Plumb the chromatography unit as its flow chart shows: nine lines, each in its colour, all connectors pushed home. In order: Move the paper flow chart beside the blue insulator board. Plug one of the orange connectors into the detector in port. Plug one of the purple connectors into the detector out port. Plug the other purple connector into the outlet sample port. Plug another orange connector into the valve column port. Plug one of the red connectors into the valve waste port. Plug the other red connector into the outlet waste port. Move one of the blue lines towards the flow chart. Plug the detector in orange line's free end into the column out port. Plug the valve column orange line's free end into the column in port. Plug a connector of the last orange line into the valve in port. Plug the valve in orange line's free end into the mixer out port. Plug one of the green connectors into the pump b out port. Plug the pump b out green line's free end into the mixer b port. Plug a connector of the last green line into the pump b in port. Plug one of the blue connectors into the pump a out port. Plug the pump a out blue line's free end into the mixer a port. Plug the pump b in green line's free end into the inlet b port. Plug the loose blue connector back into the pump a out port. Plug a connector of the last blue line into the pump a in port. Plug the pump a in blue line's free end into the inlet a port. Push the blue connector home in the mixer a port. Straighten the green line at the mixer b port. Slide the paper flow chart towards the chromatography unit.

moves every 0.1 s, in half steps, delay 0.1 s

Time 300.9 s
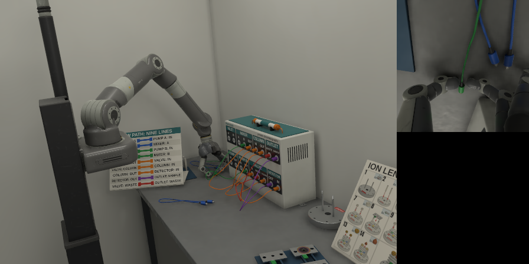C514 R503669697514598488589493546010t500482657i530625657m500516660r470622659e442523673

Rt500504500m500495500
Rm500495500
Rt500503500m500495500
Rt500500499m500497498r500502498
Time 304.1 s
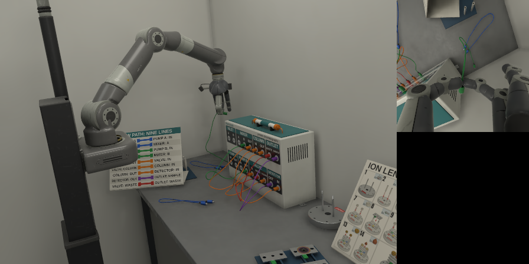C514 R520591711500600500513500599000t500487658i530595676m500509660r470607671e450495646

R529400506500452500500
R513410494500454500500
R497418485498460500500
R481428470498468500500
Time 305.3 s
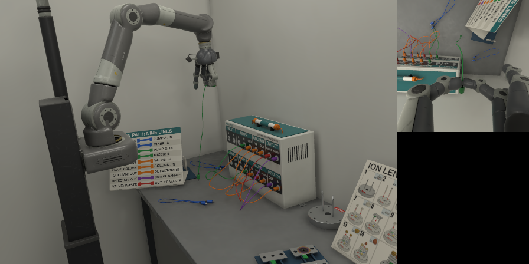C514 R506554684501600501459500591000t500487658i530595676m500509660r470607671e433472620

R463502448
R471502460
R477500469t500506497i500499500m500490494
R486500479m500491495
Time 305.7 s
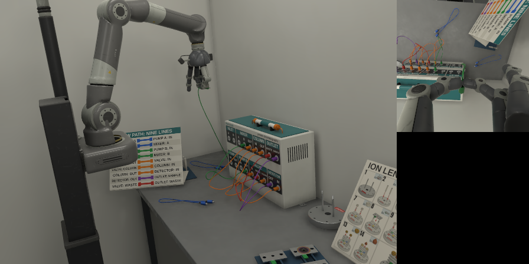C514 R498554673500600500459500591000t500487658i530595676m500509660r470607671e424466611

R492500488t500503499m500494497
R497500495i500501500
Ri500502499r500502498
Rt500504498i500502499
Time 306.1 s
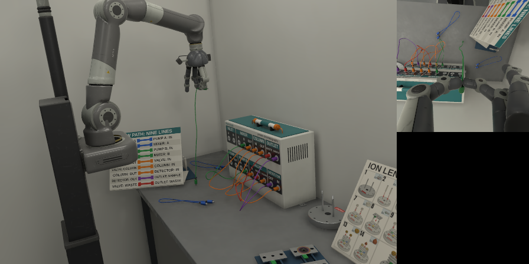C514 R496554671500600500459500591000t500486658i530595676m500509661r470607671e421465609

hold
hold
hold
hold
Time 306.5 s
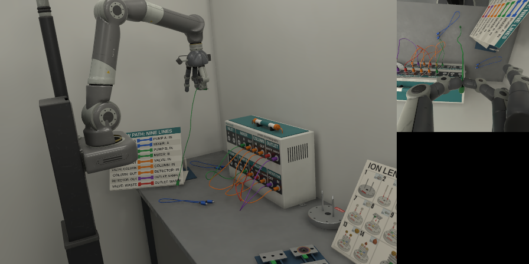C514 R496554671500600500460500591000t500486658i530596675m500509661r470603673e422465609

hold
hold
hold
hold
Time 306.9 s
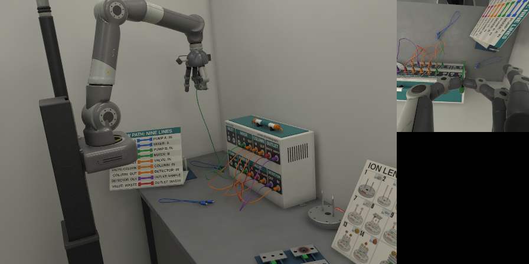C514 R496554671500600500460500591000t500486658i530596675m500509661r470603673e422465609

hold
hold
hold
hold
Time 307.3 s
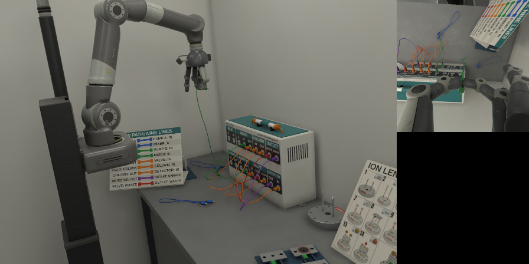C514 R496554671500600500460500591000t500486658i530596675m500509661r470603673e422465609

hold
hold
hold
hold
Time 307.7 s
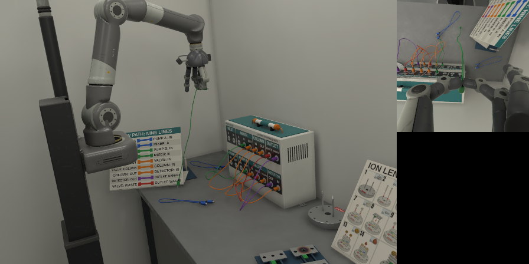C514 R496554671500600500460500591000t500486658i530596675m500509661r470603673e422465609

hold
hold
hold
hold
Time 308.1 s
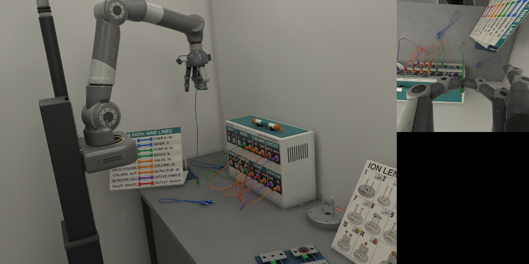C514 R496554671500600500460500591000t500486658i530596675m500509661r470603673e422465609

hold
hold
hold
hold
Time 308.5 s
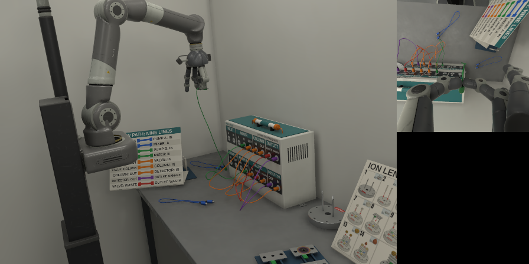C514 R496554671500600500460500591000t500486658i530596675m500509661r470603673e422465609

hold
hold
hold
hold
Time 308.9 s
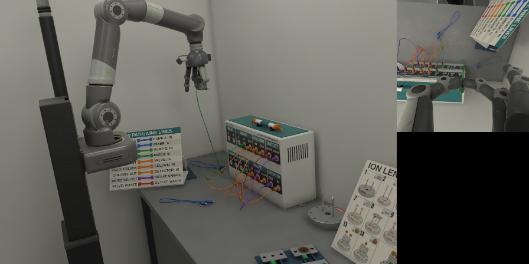C514 R496554671500600500460500591000t500486658i530596675m500509661r470603673e422465609

hold
hold
hold
hold
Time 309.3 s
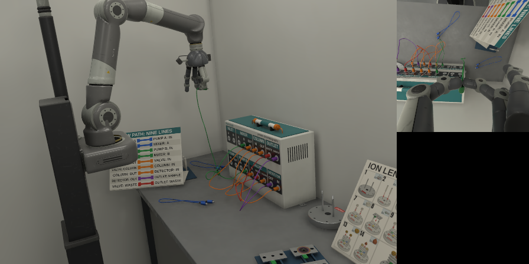C514 R496554671500600500460500591000t500486658i530596675m500509661r470603673e422465609

hold
hold
hold
hold
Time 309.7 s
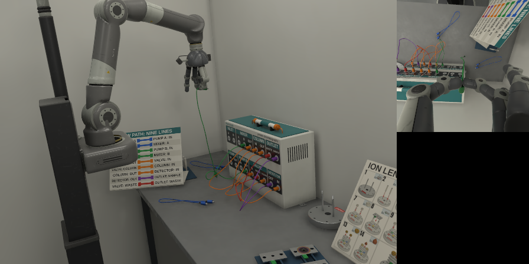C514 R496554671500600500460500591000t500486658i530596675m500509661r470603673e422465609

hold
hold
hold
hold
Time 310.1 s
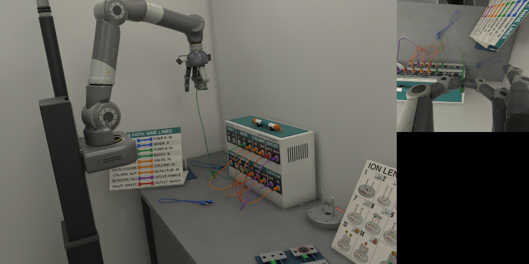C514 R496554671500600500460500591000t500486658i530596675m500509661r470603673e422465609

hold
hold
hold
hold
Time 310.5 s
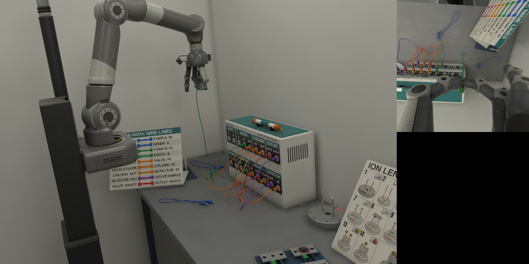C514 R496554671500600500460500591000t500486658i530596675m500509661r470603673e422465609

hold
hold
hold
hold
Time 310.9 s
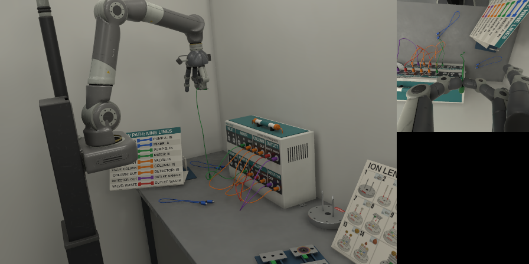C514 R496554671500600500460500591000t500486658i530596675m500509661r470603673e422465609

hold
hold
hold
hold
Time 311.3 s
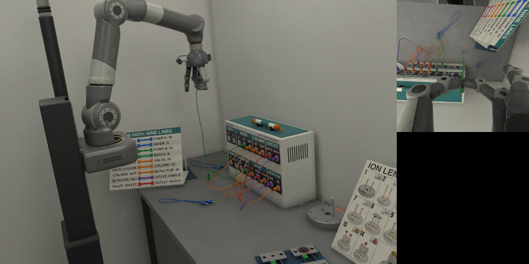C514 R496554671500600500460500591000t500486658i530596675m500509661r470603673e422465609

hold
hold
hold
hold
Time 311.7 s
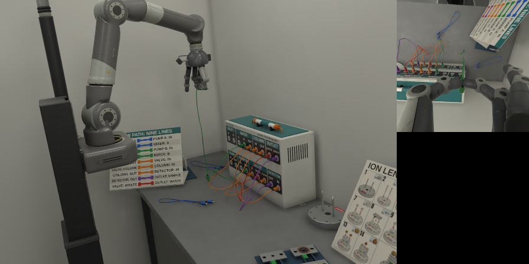C514 R496554671500600500460500591000t500486658i530596675m500509661r470603673e422465609

hold
hold
hold
hold
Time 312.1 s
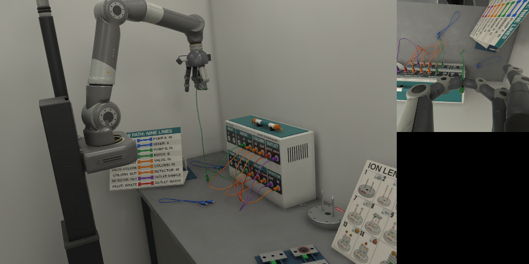C514 R496554671500600500460500591000t500486658i530596675m500509661r470603673e422465609

hold
hold
hold
hold
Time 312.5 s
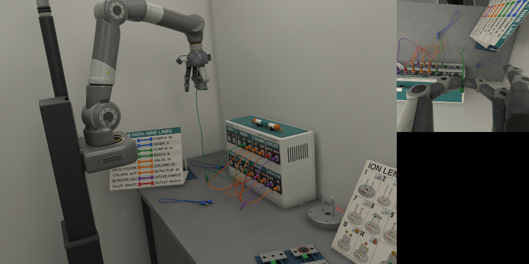C514 R496554671500600500460500591000t500486658i530596675m500509661r470603673e422465609

hold
hold
hold
hold
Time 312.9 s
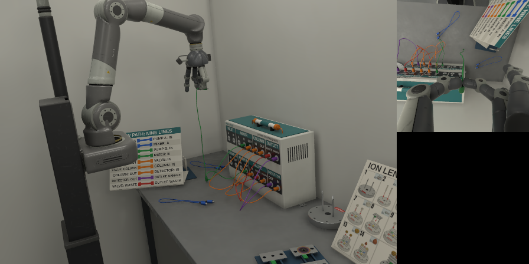C514 R496554671500600500460500591000t500486658i530596675m500509661r470603673e422465609

hold
hold
hold
hold
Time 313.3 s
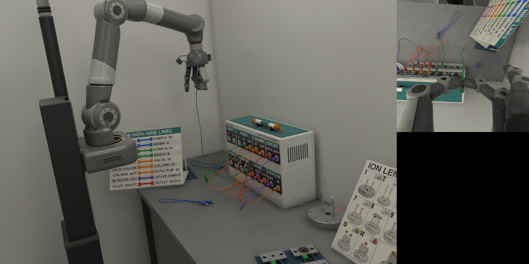C514 R496554671500600500460500591000t500486658i530596675m500509661r470603673e422465609

hold
hold
hold
hold
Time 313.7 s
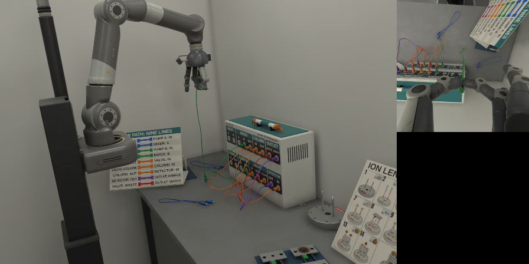C514 R496554671500600500460500591000t500486658i530596675m500509661r470603673e422465609

hold
R493506495
R482514486
R466526475498500500500
R452538464496500497500
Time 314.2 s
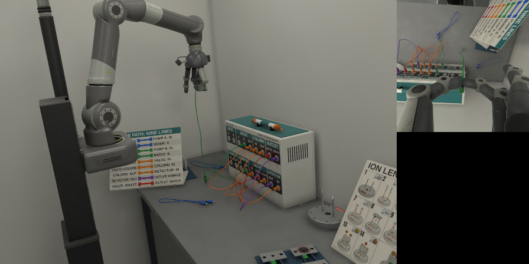C514 R495556670500600500460500591000t500486658i530596675m500509661r470603673e420465608

R438554453493498495500
R431568444487496491500i500501500m500493496
R436582441482496488500t500505497i500500501m500492495r500506496
R446592443478496488500t500506497i500499501m500491495
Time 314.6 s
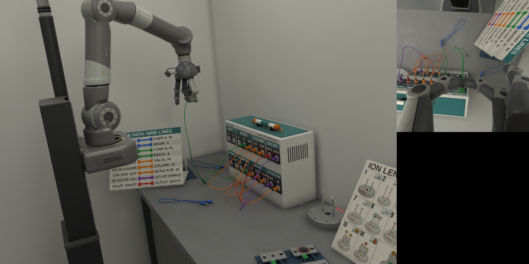C514 R482568659504600494458507591000t500486658i530597675m500509661r470603673e411463601

R461602450474494485500i500498501m500490494r500505497
R478610457475494483500t500507496m500489493
R501614472477494483500i500499500m500488493
R523616484480496486500t500507496i500499500
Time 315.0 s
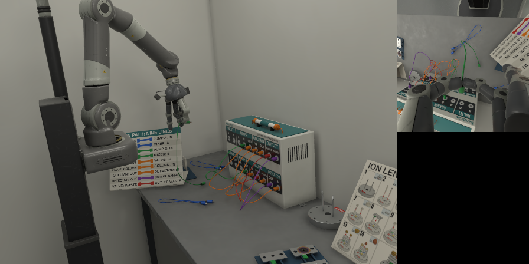C514 R473590647516596477457528586000t500487658i530595676m500509661r470606672e412463604

R547612499487496491500e579540599
R566604508493498495500
R578592519498500498500
R587582527504500501500
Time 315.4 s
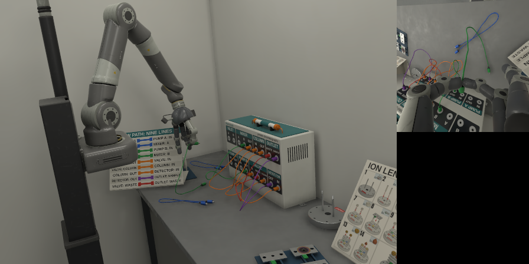C514 R482615646523591466458541581000t500487658i530594676m500509661r470608671e429472625

R586578541507500503500
R580580550507500503500
R576582547508500502500
R571580534506500501500
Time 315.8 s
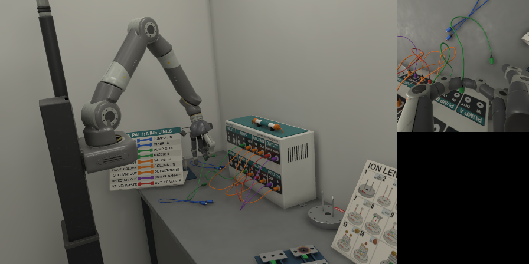C514 R500633654521593469457537582000t500487658i530594676m500509661r470608671e447487638

R568566507504500501500
R564550484504500499500
R555534470504500499500
R545522466
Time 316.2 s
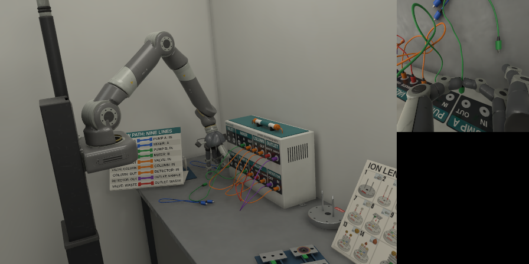C514 R515649657520594471457535583000t500487658i530594676m500509661r470608670e460501642

R532512473t500506497m500489494
R518506483t500504498i500499500m500493496
R508502491t500503498i500501500m500494496
Ri500502499r500501499
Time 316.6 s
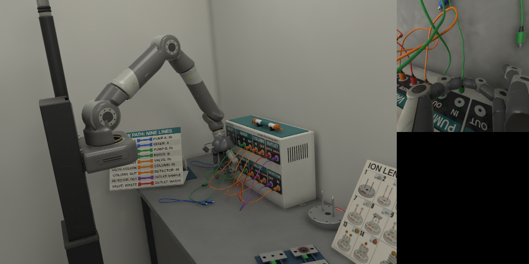C514 R522652651520594472457534584000t500487658i530594676m500509661r470608670e465504640

Ri500503499
hold
hold
R500496502503498496500
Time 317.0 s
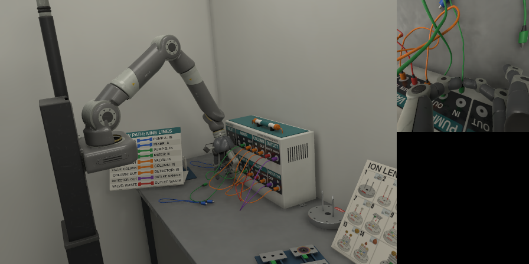C514 R522652651520594472457534584000t500486658i530597675m500510661r470605672e465504640

R500494502504496491500
R500492500507496487500
R498492502507494487500t500504498m500493496
R498492502506496489500
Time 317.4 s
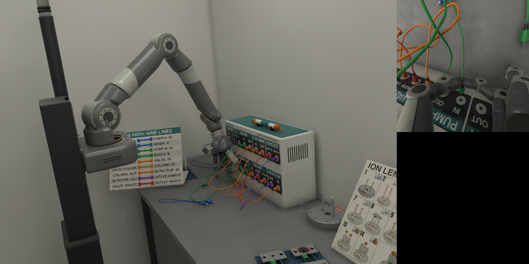C514 R522651651526593475457534584000t500486658i530597675m500510661r470604673e462501641

R498496502503498493500r500505496
hold
R500498500
hold
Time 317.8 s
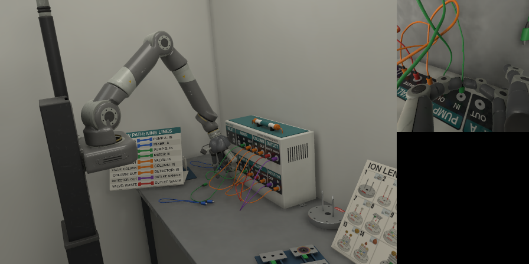C514 R522650652532592478458534584000t500486658i530597675m500509661r470604673e458500644

hold
R506498503
R509496506
R509498504
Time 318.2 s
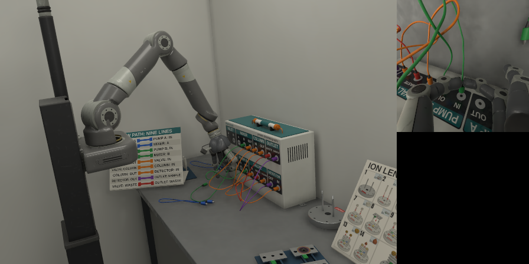C514 R522650652532592478458534584000t500486658i530597675m500509661r470603673e458500644

R508500502
R508502502
R510504502
R508504502
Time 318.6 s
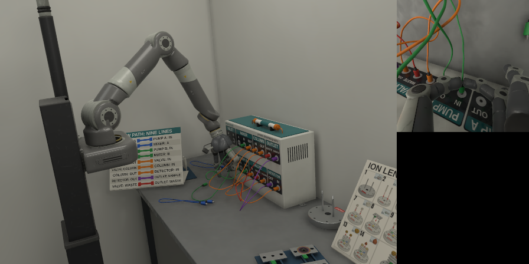C514 R524650653532592478458534584000t500486658i530597675m500509661r470603673e459500644

R504502503500498500500
R502500502
R501498504500496500500
R501498504500496502500
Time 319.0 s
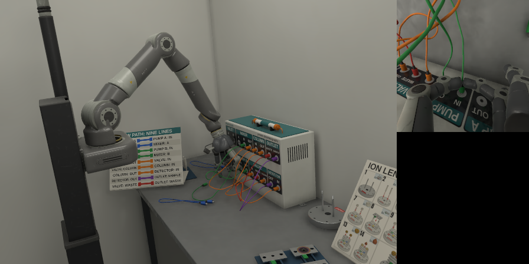C514 R525650653532592478457534583000t500486658i530597675m500510661r470603673e460501644

R499498504500496502500
R499498504t500505498i500499500m500492496r500505496
Rt500506497i500498501m500491495
Rt500505498m500492496r500505497
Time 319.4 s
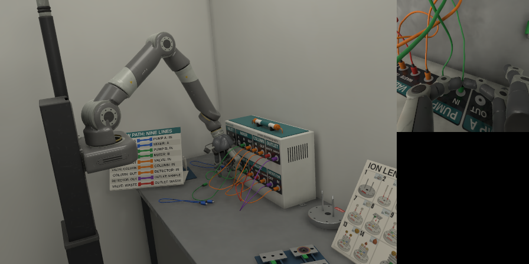C514 R525650654532593479455534582000t500486658i530597675m500509661r470603673e460501643

Rt500505497m500491495
Rt500506497m500490494
Rt500507496i500499500m500488493
R502500500500498500500t500511493i500503498m500481488r500503498
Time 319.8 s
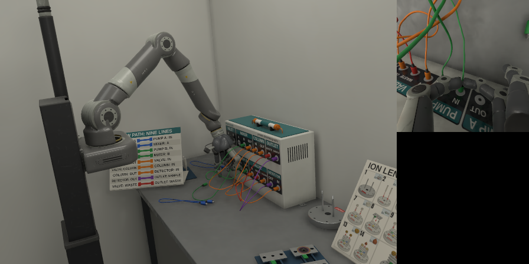C514 R525650654532593479455534582000t500487658i530595676m500509661r470607671e460501643

R504502501t500518488i500504498m500472478r500503498
R506502503500498500500t500521486i500502499m500468474r500501499
R509502504500496502500i500499501
R513500507500494502500t500521485i500498501r500499501
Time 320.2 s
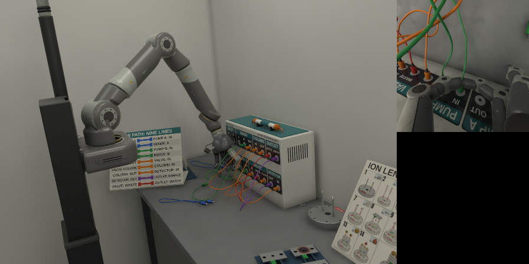C514 R526650654532593479454534582000t500487658i530598675m500508660r470610669e460501643

R517500509t500520486i500498501m500470476r500496502
R518498512m500469476
R516498511
R516496511m500470476r500496502
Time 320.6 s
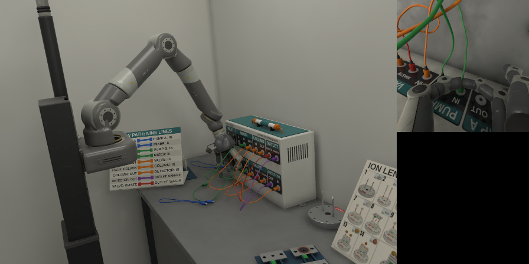C514 R527651654531593479452534581000t500488658i530596676m500508660r470605671e462502642

Rt500518488m500472480r500495502
R518496512t500516490i500502499m500475483r500496502
Rt500514491i500504498m500478485
Rt500512493i500506497m500481488r500502499
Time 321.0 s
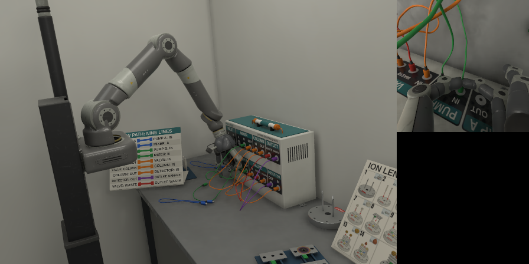C514 R527651654531593479452534581000t500488658i530596676m500508660r470600674e462502642

Rt500510494i500507496m500485491r500504497
Rt500507496i500508496m500488494r500507496
R515498509t500505497i500508495m500492496r500508495
R506498503t500504498i500509495m500495497r500509495
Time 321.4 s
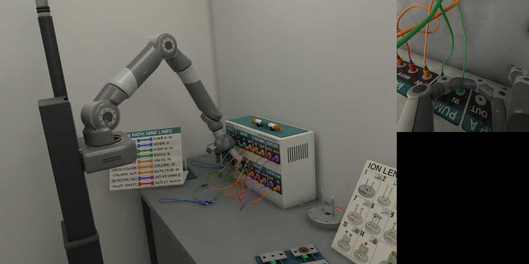C514 R527651654531593479452534581000t500488658i530604672m500508660r470604672e462502642

R502500500t500503498i500507496m500496497r500507496
R502500500t500500499i500509494m500500499r500508494
R502500500t500495500i500510492m500506500r500510492
Rt500494500i500511491m500508500r500511491
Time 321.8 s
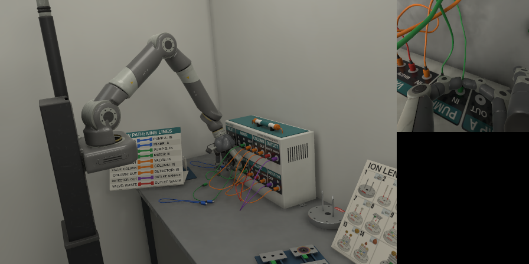C514 R527650654531593480452534581000t500487658i530614666m500509660r470614666e462502642

Rt500494500m500508500
Rt500494500m500504500
Rt500495500i500501499
Rt500498500
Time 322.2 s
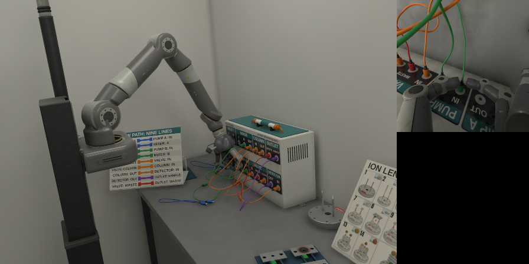C514 R527650655532593480451534581012t500481658i530624657m500517660r470624657e462502642

R496496501t500501500
R489490504
R479482514502504500500
R468472527504510503500
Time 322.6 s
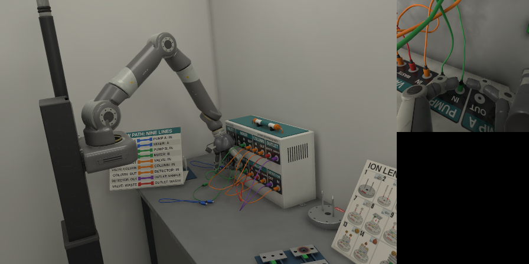C514 R526649655531593480451534581014t500480658i530625657m500517660r470624657e461501642

R458470547507520503500
R450478572513538507500
R447492594517552507500
R451508607523562506500
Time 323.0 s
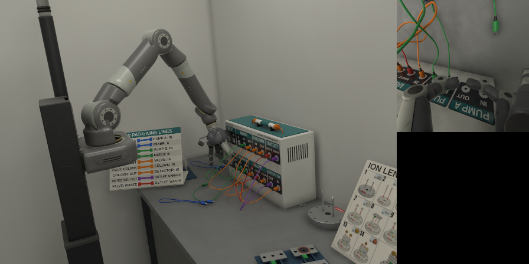C514 R517644665526595481465527590013t500481658i530625657m500517660r470624657e457497642

R458518612526564503500
R468520614522558500500
R478520616521554498500
R488518618521554496500
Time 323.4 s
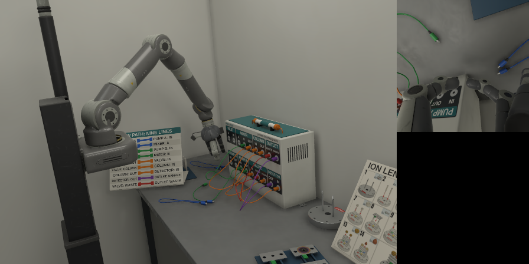C514 R508647690517598488510510599013t500481658i530625657m500517660r470625657e455503650

R492522604519548496500
R496530583515536495500
R498534555511524494500
R501534529507514495500
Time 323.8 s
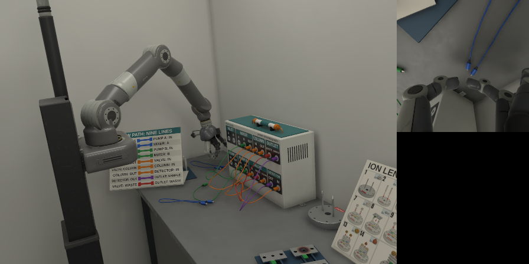C514 R505652713516598495545497589013t500481658i530625657m500517660r470625657e452514661

R500528512
R502518502502500498500
R502510500
R500506498502500500500
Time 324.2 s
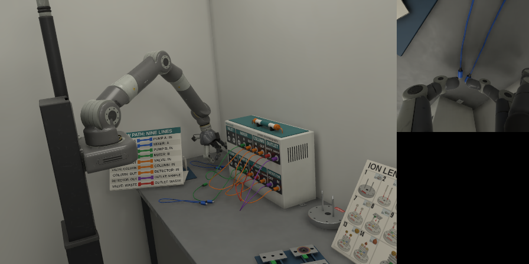C514 R506658718518598496551494586013t500481658i530625657m500517660r470625657e451519665

hold
hold
hold
R496504501m500499500
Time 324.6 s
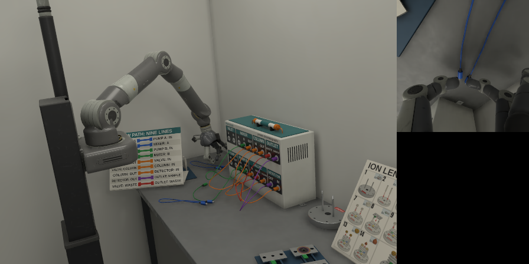C514 R506659718518598497551493586013t500481658i530625657m500517660r470625657e452520665

R491512502t500503499i500497503m500495498r500497503
R491524504t500501499i500499500m500498499r500499500
R493530505t500504499i500496503m500495498r500496503
R496532501t500501500i500501499m500499500r500501499
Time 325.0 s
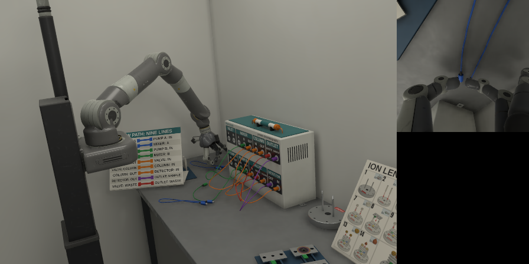C514 R504662718518598497551493586009t500482657i530624658m500514659r470624658e452522666

R498530500t500503499i500502499m500496498r500502498
R500522500t500500501i500506494m500502502r500506494
R500516500500502500500i500504496
R500508500r500505496
